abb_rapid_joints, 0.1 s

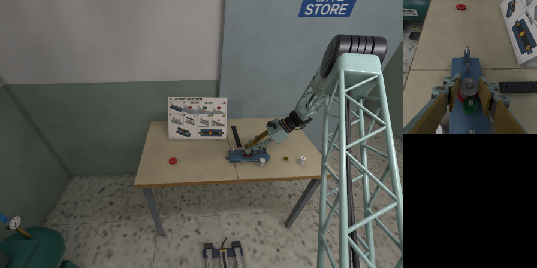R joints 25 63 85 51 58 37, 873 -143 886, 11 67 -73, 99 -17 -1, 39. Torso joints 229. Camera 66 205 1670, 77 -5 -63, -6 -100 0
MoveAbsJ [24.7,63.2,85.0,50.7,58.1,37.4], vmax, fine, tool0;
g_MoveTo 38.6;
Set_torso [229.4];

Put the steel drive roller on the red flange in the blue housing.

MoveAbsJ [24.7,63.3,85.3,50.9,57.5,37.0], vmax, fine, tool0;
g_MoveTo 0.0;
